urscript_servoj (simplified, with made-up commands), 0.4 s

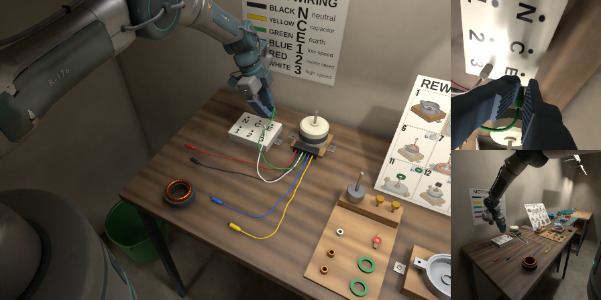R joints -10 79 51 -27 49 109, 770 48 897, 12 -33 -94, 98 17 7, 9. Torso joints 383. Camera 126 -402 1557, 48 50 -72, 65 -75 -8
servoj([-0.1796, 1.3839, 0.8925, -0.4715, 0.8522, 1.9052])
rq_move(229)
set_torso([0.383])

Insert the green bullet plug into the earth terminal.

servoj([-0.1768, 1.4138, 0.8569, -0.4532, 0.8540, 1.8896])
rq_move(255)
